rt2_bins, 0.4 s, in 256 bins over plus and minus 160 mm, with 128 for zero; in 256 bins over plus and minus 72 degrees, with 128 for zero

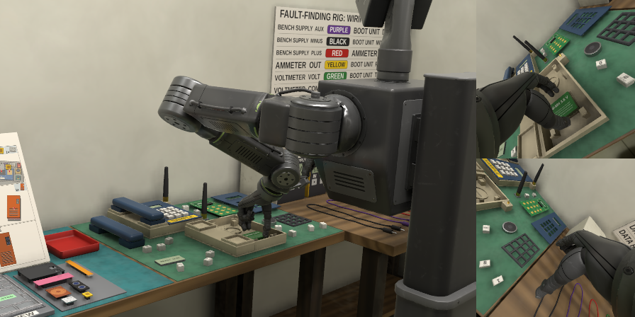R 434 -284 118, 0 0 -100, 98 17 0, 81, tips 13 -10 103, 18 89 104, 3 90 105, -11 90 102, -24 88 86. L 406 -13 33, 0 -1 -100, -100 1 0, 52, tips 13 -7 104, 20 -71 105, 5 -72 105, -8 -34 53, -18 -33 48. Base. Camera -624 1063 526, 70 -68 -21, -69 -72 5

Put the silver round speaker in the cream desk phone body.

0 128 128 128 128 128 128 0 128 128 128 128 128 128 128 128 128 128 128 128 128 128 128 166 61 137 128 128 129 90 128 128 128 128 128 128 128 128 128 128 128 129 128 128 128 128 128 128
